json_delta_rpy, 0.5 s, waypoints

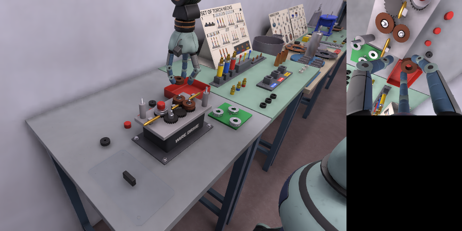R 486 -14 153, 0 1 -100, 100 0 0, 46, tips 0 -35 147, 25 13 154, -26 13 154. Base. Camera 68 484 467, 54 -60 -59, -73 -68 3

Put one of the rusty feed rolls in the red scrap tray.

{"arm": {"position": {"x": 71.7, "y": -99.0, "z": -52.9}, "rotation": {"roll": -0.2, "pitch": -0.4, "yaw": 0.5}, "grip": 0.22, "thumb": {"thumb_x": 0.0, "thumb_y": 0.1, "thumb_z": 0.0}, "index": {"index_x": -13.6, "index_y": -2.4, "index_z": -3.1}, "middle": {"middle_x": 13.6, "middle_y": -2.7, "middle_z": -3.1}}, "base": {"forward": -0.1, "left": 0.1, "turn_left": 0.0}}
